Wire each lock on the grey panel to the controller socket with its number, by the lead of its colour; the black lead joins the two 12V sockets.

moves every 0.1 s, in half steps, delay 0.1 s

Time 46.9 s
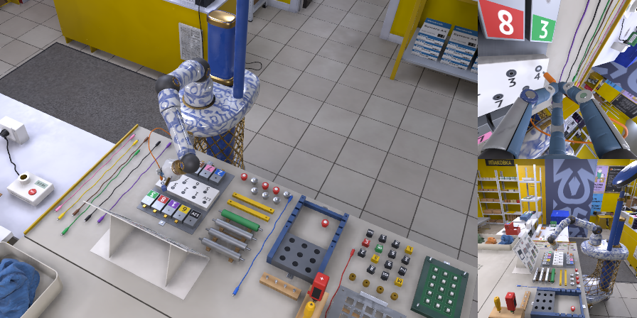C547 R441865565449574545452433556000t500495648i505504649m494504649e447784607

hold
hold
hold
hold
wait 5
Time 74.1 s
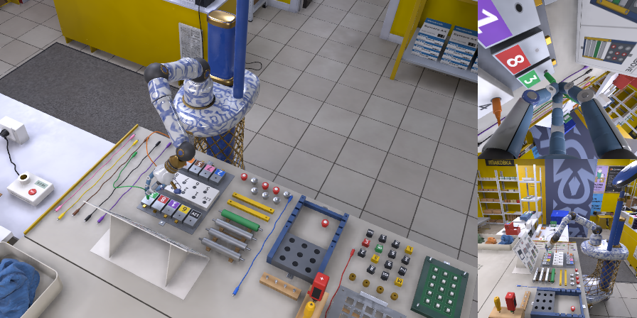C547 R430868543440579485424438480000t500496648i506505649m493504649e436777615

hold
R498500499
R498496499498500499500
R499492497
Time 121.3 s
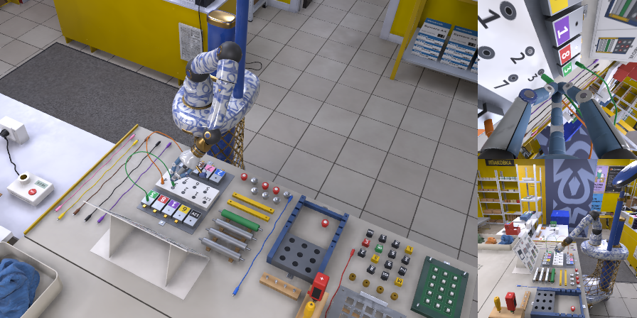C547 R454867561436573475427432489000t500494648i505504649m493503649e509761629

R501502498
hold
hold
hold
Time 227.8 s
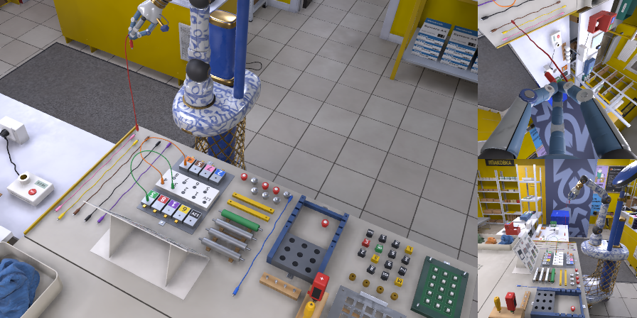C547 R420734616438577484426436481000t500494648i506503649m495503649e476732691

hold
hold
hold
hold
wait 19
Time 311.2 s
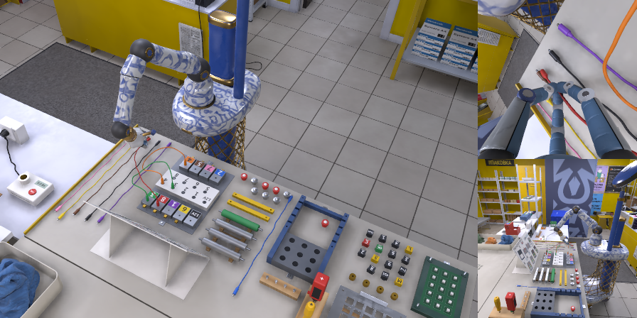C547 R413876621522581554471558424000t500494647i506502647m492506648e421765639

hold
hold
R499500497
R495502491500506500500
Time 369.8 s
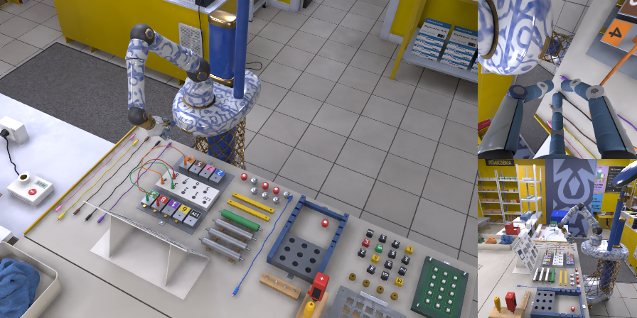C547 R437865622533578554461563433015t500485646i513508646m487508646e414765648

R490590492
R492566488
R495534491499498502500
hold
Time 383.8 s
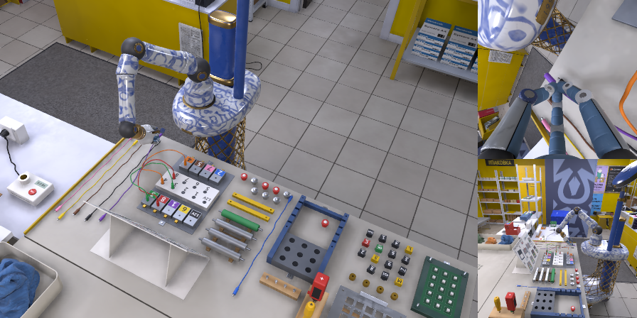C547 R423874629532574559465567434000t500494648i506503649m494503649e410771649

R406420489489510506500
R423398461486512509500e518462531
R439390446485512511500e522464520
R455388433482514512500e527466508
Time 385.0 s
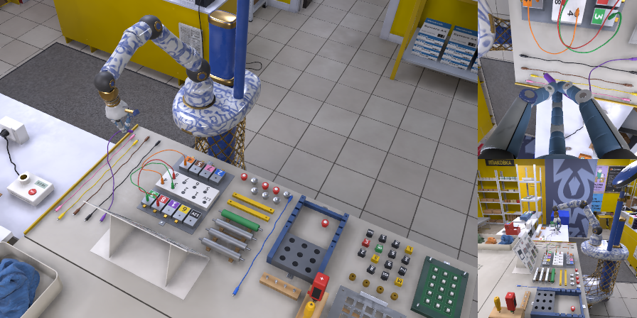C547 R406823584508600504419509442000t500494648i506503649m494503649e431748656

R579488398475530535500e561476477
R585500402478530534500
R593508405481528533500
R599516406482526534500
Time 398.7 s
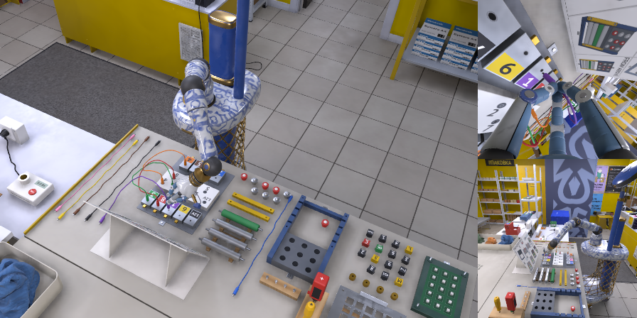C547 R452867531434575493425434500000t500494648i506503649m494503649e472782604

R501502498
hold
R500500500
hold
hold
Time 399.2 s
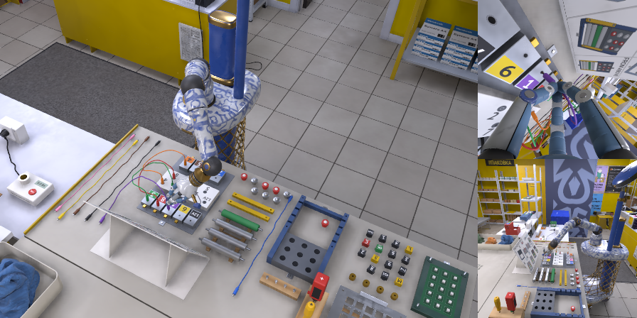C547 R452867531434575492425434502000t500494648i506503649m494503649e472781604

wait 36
R500500500
R500502500
hold
R499502502
R499502502
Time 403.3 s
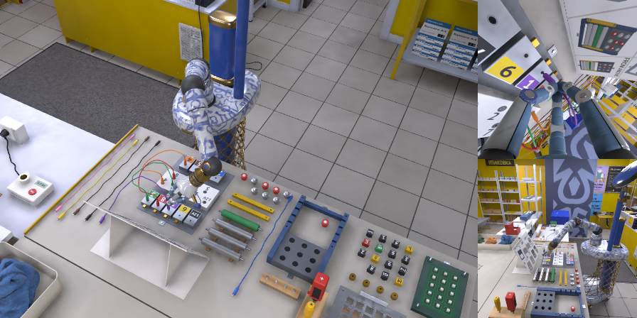C547 R452867531434575492425434502000t500494648i506503649m494503649e472782604

hold
R500502500
R500502500
R500502500
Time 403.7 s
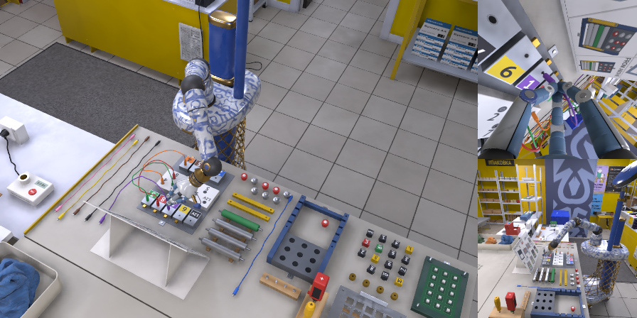C547 R452868531434575492425434502000t500494648i506503649m494503649e472782604

R500502500
hold
R499502502
hold
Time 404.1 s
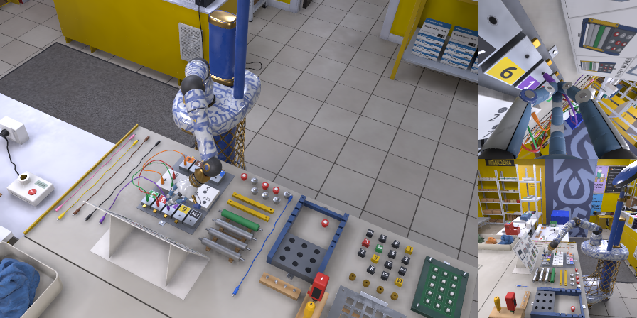C547 R452868531434575492425434502000t500494648i506503649m494503649e472782604

R500502500
R500504500
R500504500
R500504500
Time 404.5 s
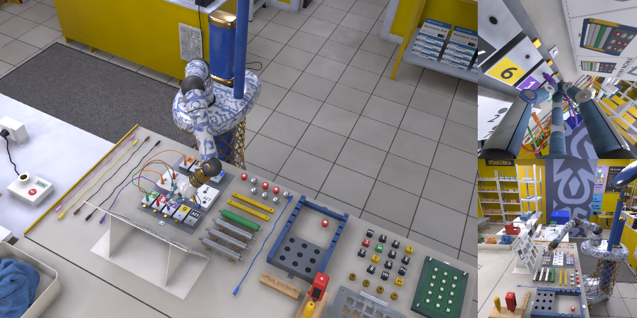C547 R452869531434574492425434502000t500494648i506503649m494504649e472782604

R500498500
hold
hold
hold
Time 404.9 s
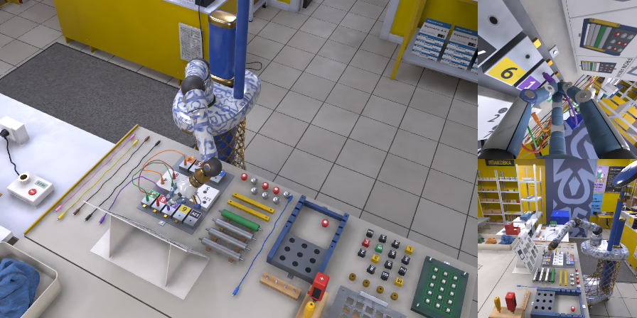C547 R452869531434575492425434502000t500494648i506503649m494503649e472782604

R500500500
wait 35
R500502500
R499504502
R499506502
R499508502
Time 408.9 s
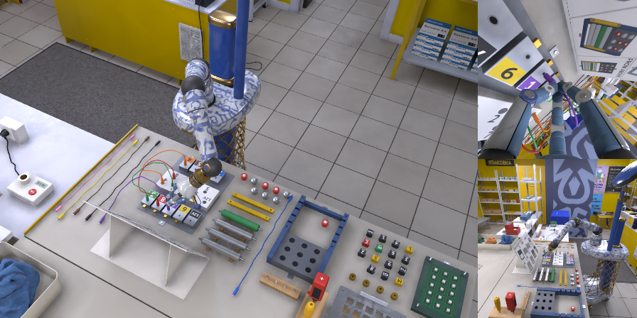C547 R452869531434574492425434502000t500494648i506503649m494504649e472782604

R500512500
R502514501t500514492
R500512500
R499510502t500511494i484490490m516490490
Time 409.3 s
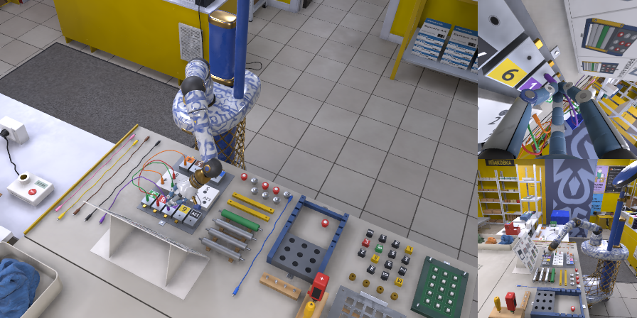C547 R452870531434574491425433502000t500495648i505504649m494504649e472783604

Rt500508496i487491493m512492493
Ri487491492
hold
hold
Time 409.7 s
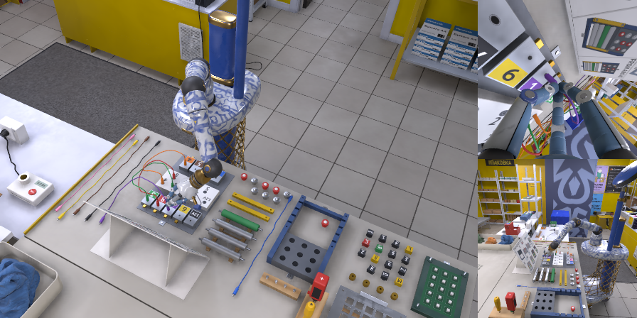C547 R452870531433574491425433502000t500495648i505505650m494505649e472783604

hold
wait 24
R500502500t500507496i489491493m511492493
R498498499499500497500t500502498i495495495m505496495
R496496500500500494500t500496499i502499497m498500497
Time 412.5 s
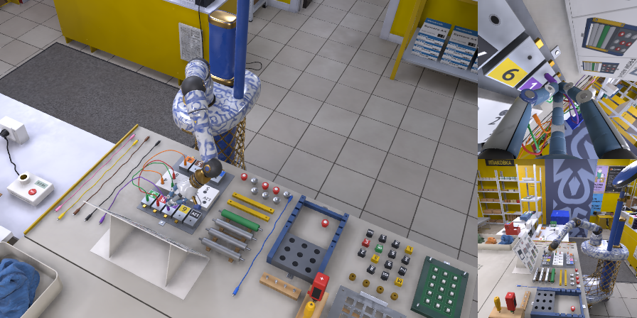C547 R452870531434574491425433502000t500494648i505505650m494505649e472783604

R492496499501498487500t500495499i504501498m496501498
R491496501502498477500t500496499i504501497m496502498
R489496500505498472500i504502499
R491498501506498468500i503502499
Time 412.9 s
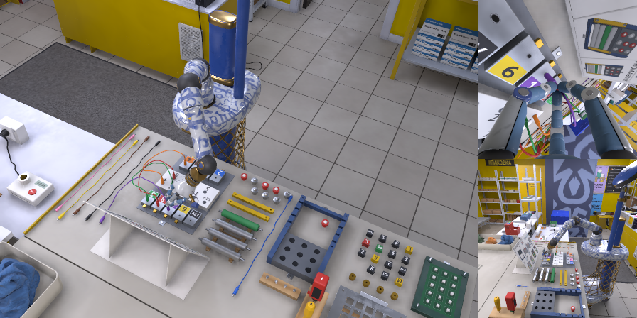C547 R451870531445583492417445500006t500489646i510505646m490505646e466779606

R494502500505498465500i501501500m500501500
R494504500506500464500i499500501
R492504499505500465500m501500501
R492506499505498465500
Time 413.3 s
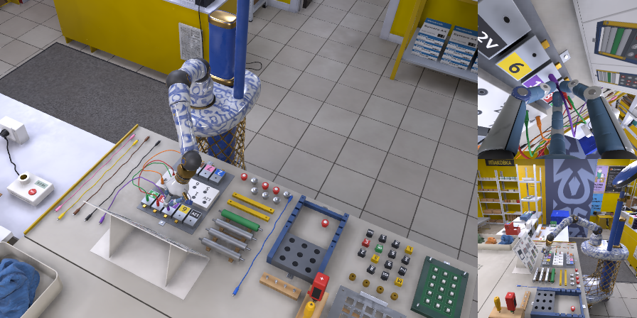C547 R450871531467594495406466498008t500489646i510506647m490506646e455779608

R494508500505498465500
R494510500505500465500
R494510500506500468500
R496506500504500478500
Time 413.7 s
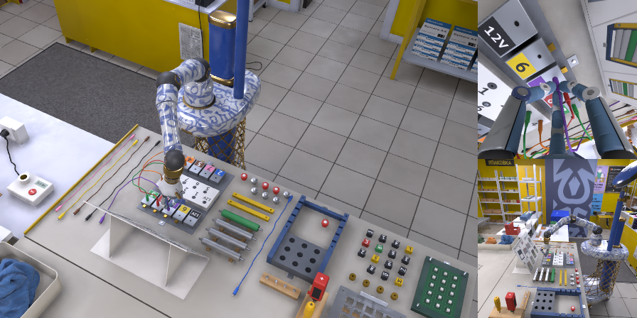C547 R450872531490599499401490496007t500489646i510506647m490506647e446783609

hold
hold
R502500501i499499499m501499499
R503500499t500505498i492495496m508495496
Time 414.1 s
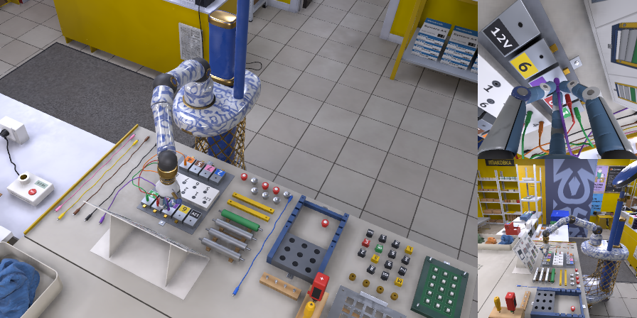C547 R449873531494600499400494496007t500489646i510506647m490506647e444784609

R503504499
R502508501t500505498i492495496m508495496
R500510500i493496496m507496496
R500514500
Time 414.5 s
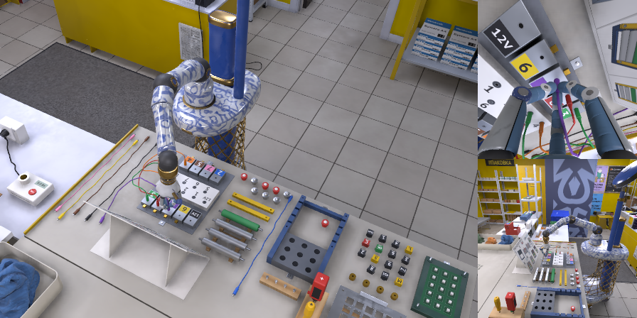C547 R450873531494600499400494496004t500490646i509505646m492505646e444785608

R500516500
R500518500
R500518500
R500520500
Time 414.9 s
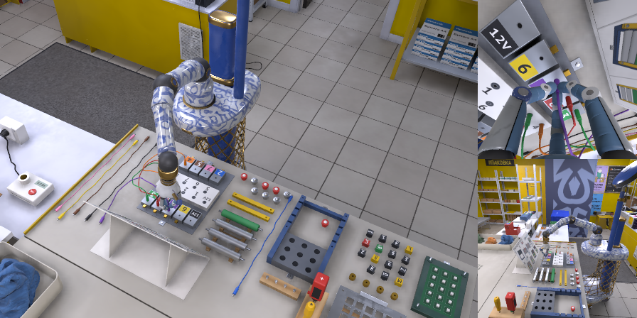C547 R450874531494600499400494496003t500490646i508505646m492505646e445785608

hold
hold
R500520500
R500522500
R500524500
R500526500
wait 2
R499516502t500503499i495496498m505496498
R499508502t500499500i499499499m501498499
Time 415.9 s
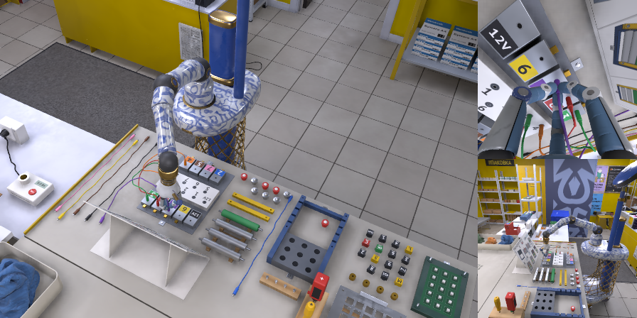C547 R450874531494600498400494496003t500491645i508505645m492506645e445785608

R500506500t500496501i503501501m497501501e494506500
R500502500t500495501i504502501m495502501
R504484501t500495501i504502501
R512464503i503502501m496502501
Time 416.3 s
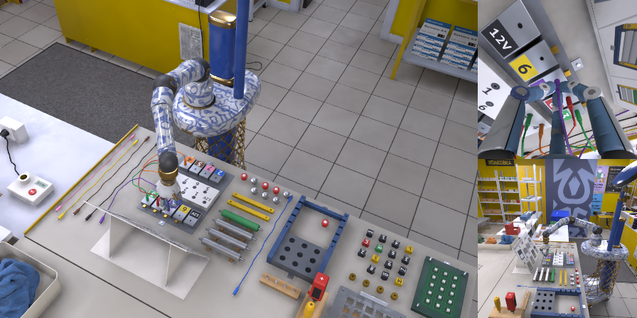C547 R450874531494600499400494496009t500487646i511506646m489506646e444786608

R529440503t500499500m499501500
R538428502500502500500
R514414503500514494500
R474408505499530487500i499500500
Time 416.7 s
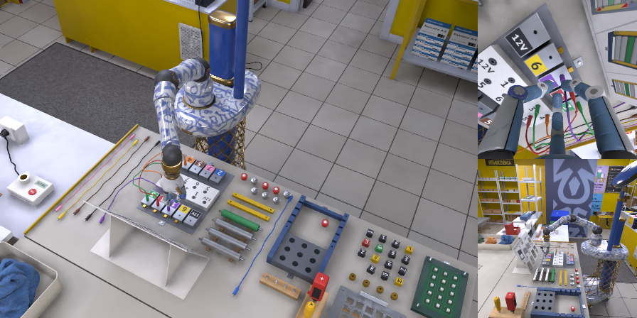C547 R455864531494600499400494497015t500485646i513508647m487508646e447780610

R435422507497546480500
R417444508497556475500e443494529
R409468507493560474500
R408488509491560475500
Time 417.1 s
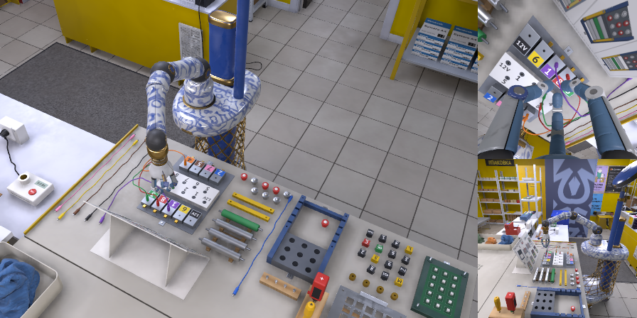C547 R443847533509600496405509531015t500485646i513508647m487508646e437775617

R408502511488560476500
R409514512485562477500
R408522509482562480500
R410526510479560483500
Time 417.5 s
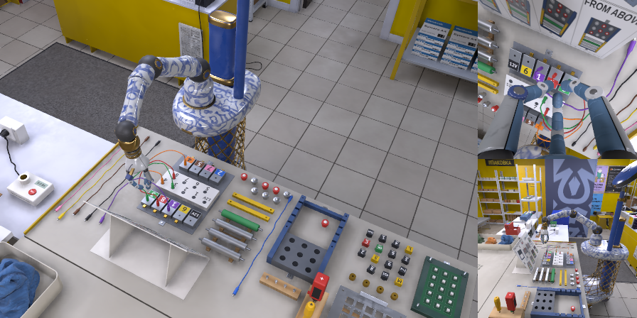C547 R427847534520597483427526563014t500485646i513508647m487508646e428773625

R412530511478560485500e450492556
R412534511477560487500e454496553
R413540509474560490500
R416546506473560492500
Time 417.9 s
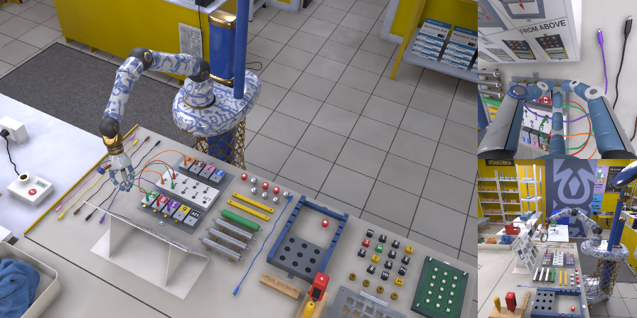C547 R405854535516589457468546583014t500485646i513508647m487508646e416772638

R422556506474560496500
R426566501475560499500
R444580495478550502500
R463590490481540503500
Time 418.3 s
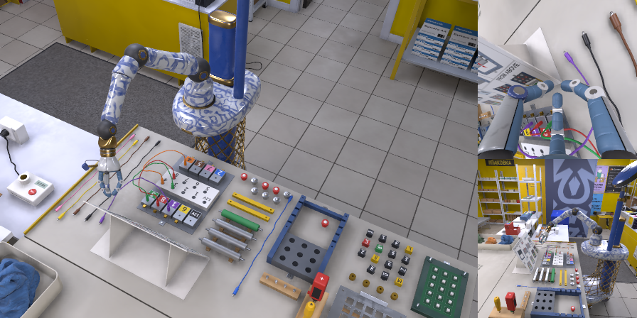C547 R389866535497579438505562579014t500485646i513508647m487508646e413774639

R483580489488526504500
R495562490495514502500
R500536494497506503500
R501514496499502502500
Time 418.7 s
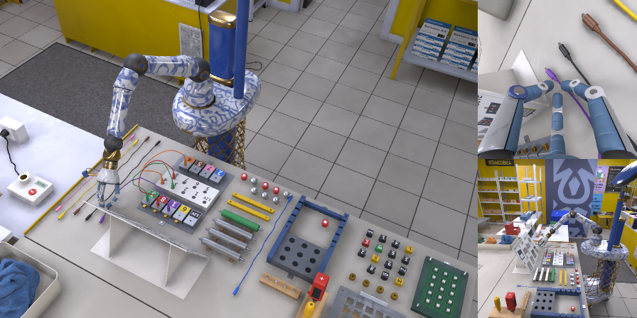C547 R385881533485574434517567572014t500485646i513508647m487508646e413781633

hold
hold
hold
hold
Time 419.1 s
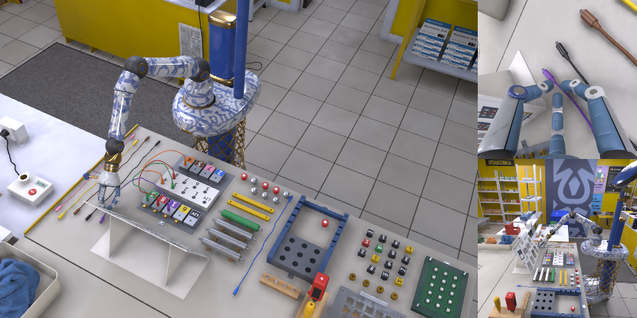C547 R385882533485574434517567572014t500485646i513508647m487508646e413781633

R501500498
R501500492
R503500488
R503500488
R502498490
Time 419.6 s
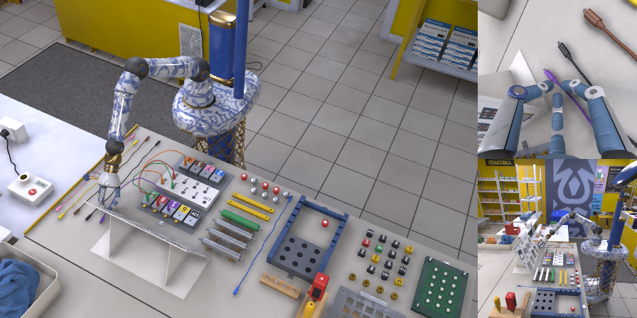C547 R385882532485574434517567572014t500485646i513508647m487508646e414782632

R502498490
R501504492
R500508494
R498510495
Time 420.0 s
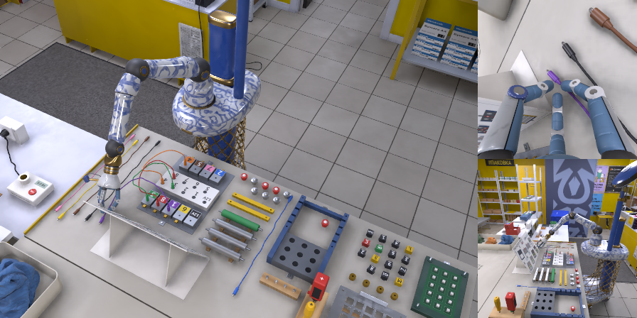C547 R386882530485574434517567572014t500485646i513508647m487508646e415783630

R498508493
R498508493
R500508496
R500506500
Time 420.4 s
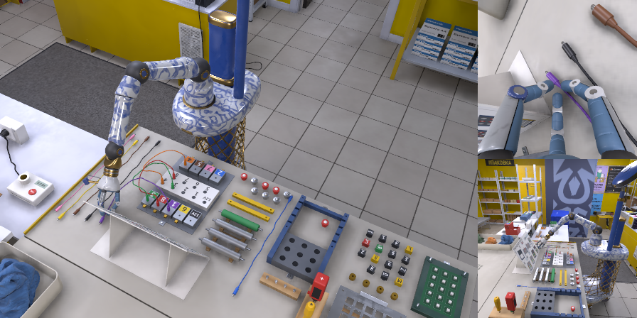C547 R385884528485574434517567572014t500485646i513508647m487508646e415785629

R500506500
R500506500
R500506500i501500500
R500500500
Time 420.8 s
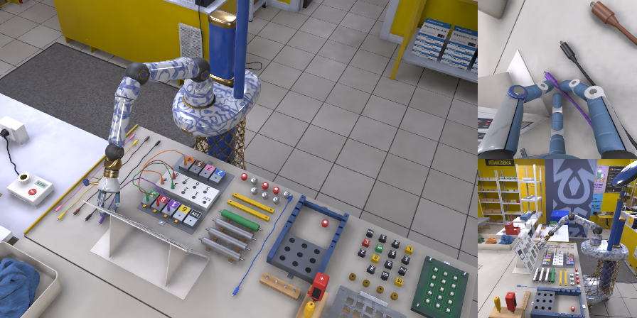C547 R385885528485574434517568572014t500485646i512507646m487507646e414786628

Rm500501501
hold
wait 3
R499498502t500504500i497499500m503499500
Rt500505500i496498500m504498500
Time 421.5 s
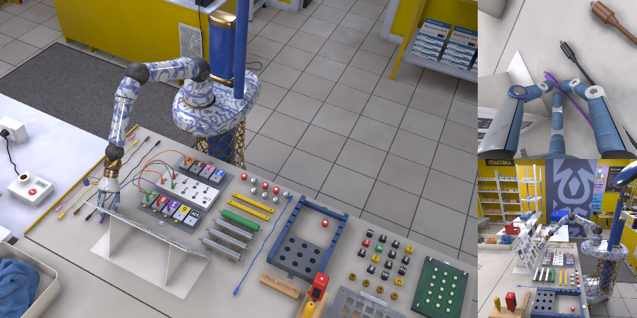C547 R385885528485574434517567572014t500485646i513507646m487507646e414786628

R499502502t500505500i496498500m504498500
R500506500t500505500i496498500m504497500
R500506500t500505500i496498500m504497500
R500506500t500505500i496498500m505498500
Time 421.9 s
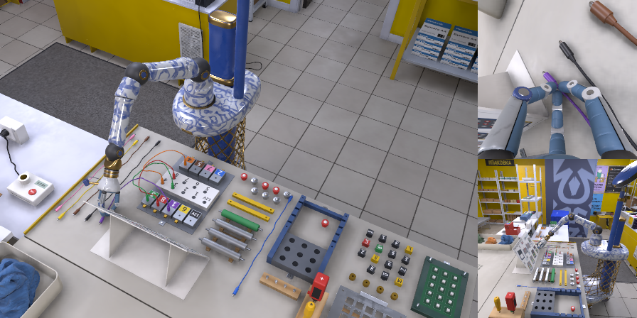C547 R385886528485574434517567572002t500491647i509504647m492504647e414786628

Rt500505500i495498500m505498500
R500504500t500507499i494498499m506498499
R501496498t500502499i493498499m507497499
R499486497t500504498m506498498
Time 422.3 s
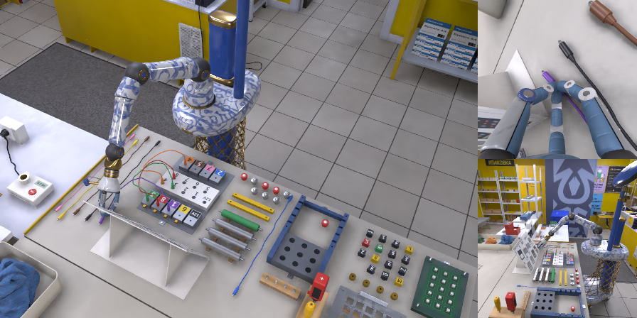C547 R385886529484574434517568572000t500493648i508503648m493502648e414786629

R498472499t500509496i490496495m510496495
R499462502t500513494i486493491m514493491
R500458500i485492490m515492490
R500460500t500513493i484491490m516491490
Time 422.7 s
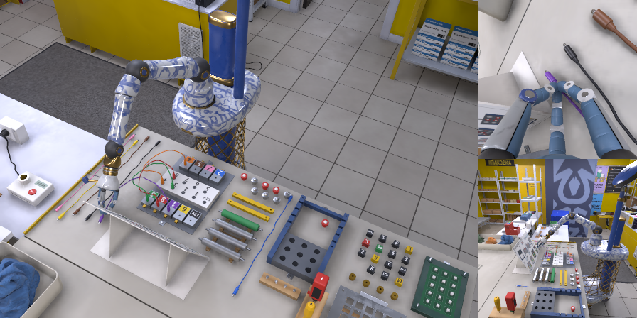C547 R385881528485574434517567572000t500494648i507504649m493504649e415783629

R500474500t500514493i484491489m517491489
R500488500t500514492i483490488m518490488
Rt500514492i482490488
hold
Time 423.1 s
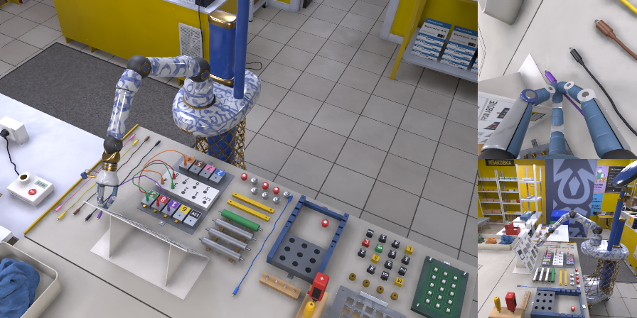C547 R385875528485574434517567572000t500496648i507504648m494504649e417779630

hold
R500472500503496499500
R501440498507492498500
R504408500511486498500
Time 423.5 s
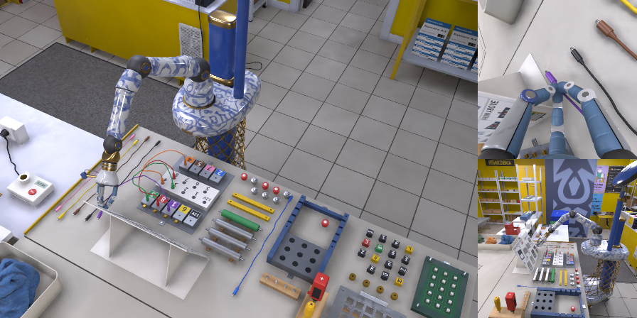C547 R385871528486575435516567573000t500496648i506504648m494504649e418776632

R511390500516480498500
R525380503522472498500
R544382509527466498500
R565394515530462499500
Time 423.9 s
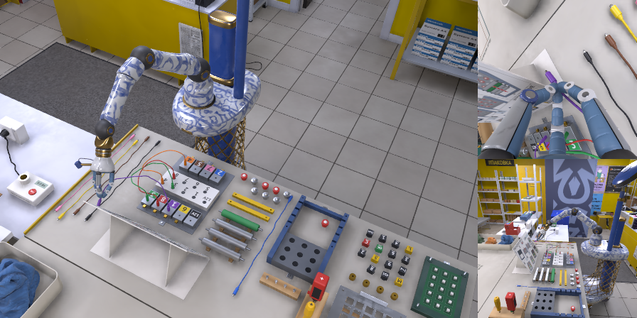C547 R389849529497583444504556582000t500496648i506504648m494504649e423767634

R580410521532460502500
R593428526535456505500
R600442530536454506500
R603458532537454510500
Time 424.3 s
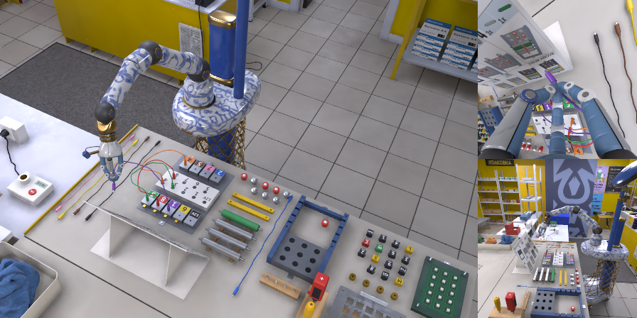C547 R406832534508593465477536590000t500496647i506504648m494504649e432762631

R605470533536454512500
R607478533535452516500
R606484535533452519500
R607492533532452523500
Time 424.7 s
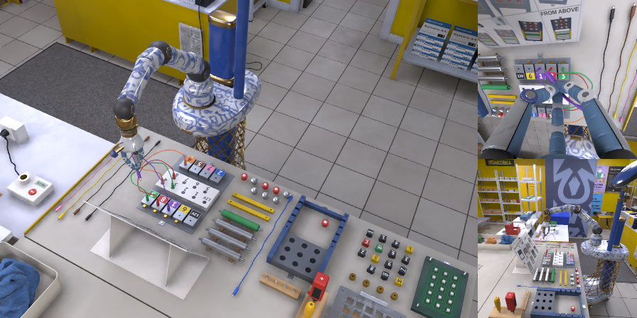C547 R425826541507599487449514585000t500496647i506504648m494504649e441760628

R607498529531450525500
R605506524530448529500
R602512520526448532500e564502478
R597520516523448535500
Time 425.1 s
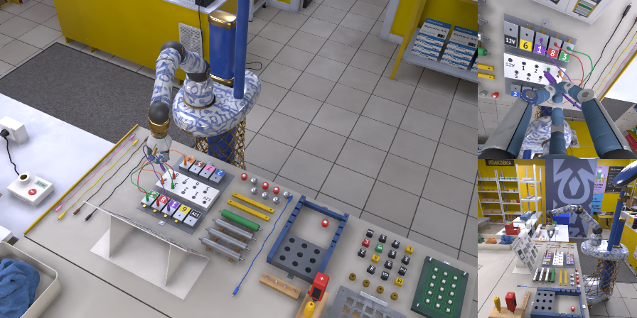C547 R446826548489599508423486562000t500496647i506504648m494504649e454757624

R591530508520450536500
R590544501516450536500
R583560496513450537500
R571584494508454535500
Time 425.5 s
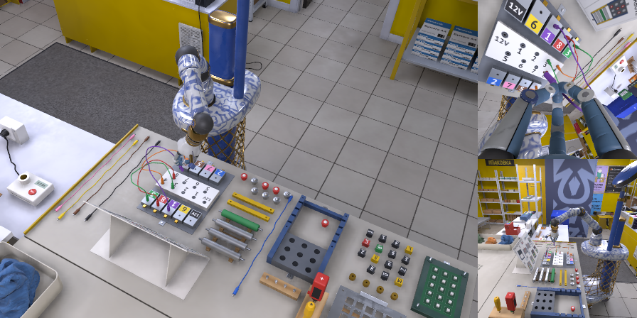C547 R465831550460591513413458528000t500496647i506504648m494504649e469760619

R557604492504460529500
R534614494502470522500e538546470
R516612498501480513500
R503592499499488508500
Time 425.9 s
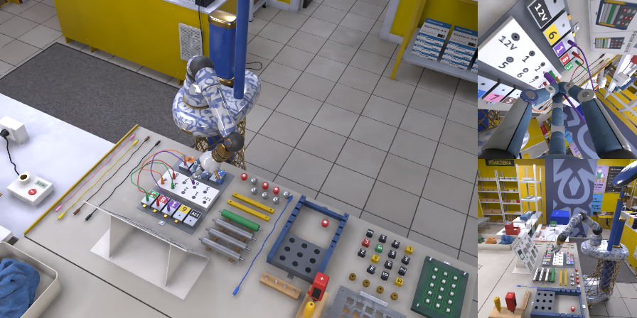C547 R476854548438578501422438500000t500496647i506504648m494504649e482770611

R500566500499492504500
R501534503499496502500
R499512502
hold
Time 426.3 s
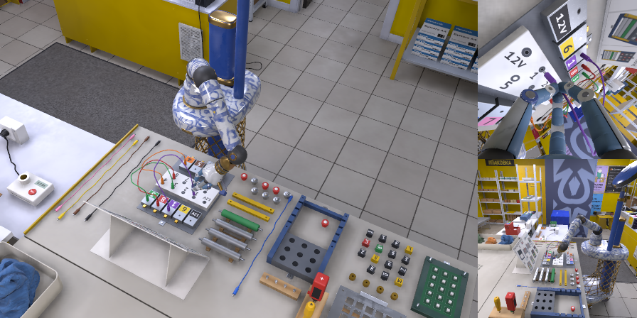C547 R477866548435576498424435496000t500496647i506504648m494504649e484774609

hold
hold
hold
hold
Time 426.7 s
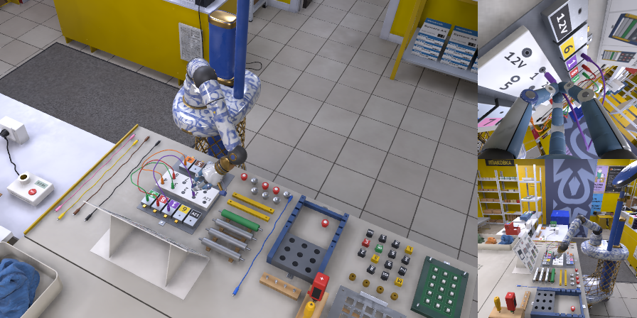C547 R476866548435576498424435496000t500496647i506504648m494504649e483774609

hold
hold
hold
hold
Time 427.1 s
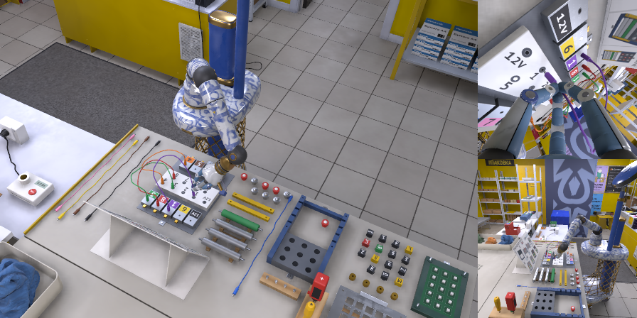C547 R476866548435576498424435496000t500496647i506504648m494504649e483774609

hold
hold
hold
hold
